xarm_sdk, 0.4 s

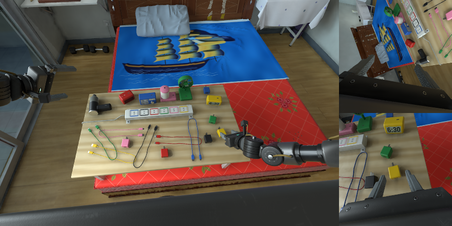R 476 -349 826, 67 9 -73, 13 -99 0, 54. L 573 328 1172, 66 -43 -62, -35 55 -76, 110. Base. Head -5 57. Camera 121 -6 1613, 55 -5 -84, -9 -100 0
right.set_servo_cartesian([476.2, -348.7, 825.7, 179.8, -42.8, 7.9])
right.set_gripper_position(414)
left.set_servo_cartesian([573.3, 328.0, 1172.0, -129.2, 12.2, -133.3])
left.set_gripper_position(850)
base.move(0.0, 0.0, 0.0)
head.move(-5.2, 56.8)

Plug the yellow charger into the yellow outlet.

right.set_servo_cartesian([479.4, -347.0, 820.7, 179.8, -42.8, 8.0])
right.set_gripper_position(410)
left.set_servo_cartesian([572.8, 327.6, 1172.5, -129.2, 12.2, -133.3])
base.move(0.1, 0.0, 0.0)
